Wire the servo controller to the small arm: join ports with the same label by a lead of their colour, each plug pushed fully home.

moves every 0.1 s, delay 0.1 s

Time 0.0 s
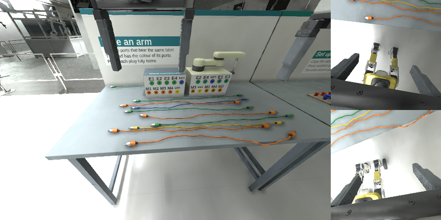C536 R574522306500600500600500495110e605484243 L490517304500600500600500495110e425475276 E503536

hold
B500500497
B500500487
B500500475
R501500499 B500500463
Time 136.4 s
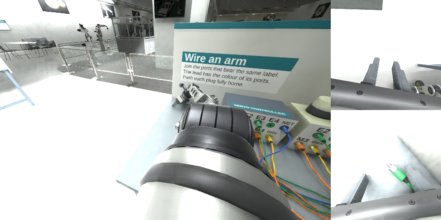C536 R521623438458581542571500570070e541566344 L374586168464589527559500580028e450534108 E432536

R506501494
R506501494
R505501495
R504501498500500500497
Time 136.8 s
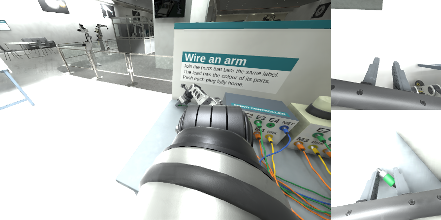C536 R524623436458580542571500570031e545568342 L374586168464589527559500580028e450534108 E432536

R503501501500500500496
hold
R501500501500500500503
hold
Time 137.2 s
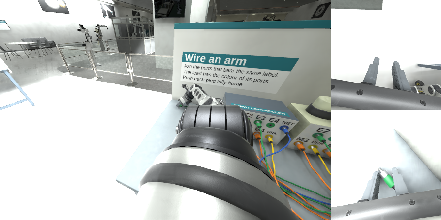C536 R525623436458580542571500570027e546568342 L374586168464589527559500580028e450534108 E432536

hold
hold
hold
R502500499500497500500
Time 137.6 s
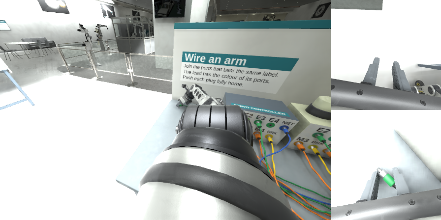C536 R525623436458580542571500570030e546568342 L374586168464589527559500580028e450534108 E432536

R504500498500493500500
R505500498500492500500
R504500498500493500500
R503500499500496500500
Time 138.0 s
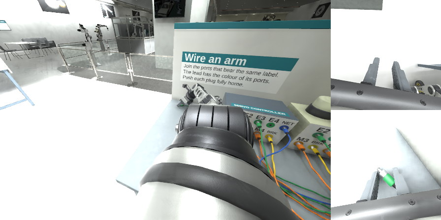C536 R527623435454580538564500577030e544565343 L374586168464589527559500580028e450534108 E432536

hold
hold
R500501500500500500470
hold
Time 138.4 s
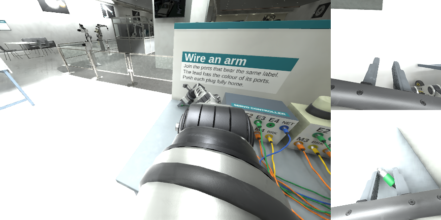C536 R527623435453580537562500578030e542564345 L374586168464589527559500580028e450534108 E432536

hold
hold
hold
hold
R497495496
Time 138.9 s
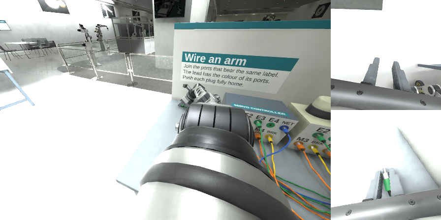C536 R527623435453580537562500578016e542564345 L374586168464589527559500580028e450534108 E432536

R493490491499499499500
R489490485500493500500e520505488
R484495479500487501500
R482498476500484501500
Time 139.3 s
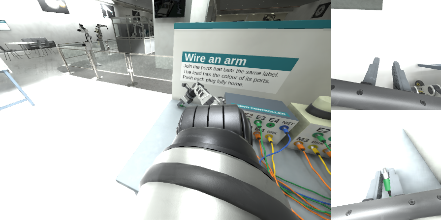C536 R524620432453581535559500581016e549566341 L374586168464589527559500580028e450534108 E432536

R482499476500483500500
R483499476500483500500
R483500476500483500500
R483500477500483500500
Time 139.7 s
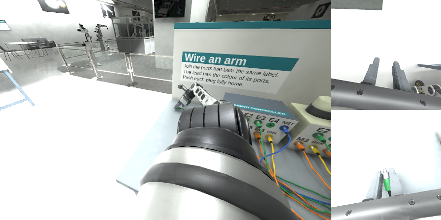C536 R517619421445581522538500593016e552569337 L374586168464589527559500580028e450534108 E432536

R483500476499484500500
R483501476499484500500
R484502477500484501500
R488504482500487501500
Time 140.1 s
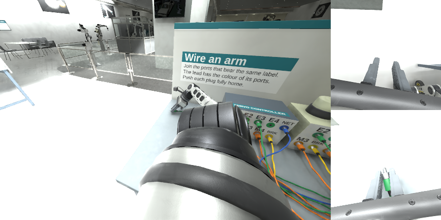C536 R509620411442581508514500599016e553571335 L374586168464589527559500580028e450534108 E432536

R492507488500491500500
R496507494
R499506498500499500528
R500503500
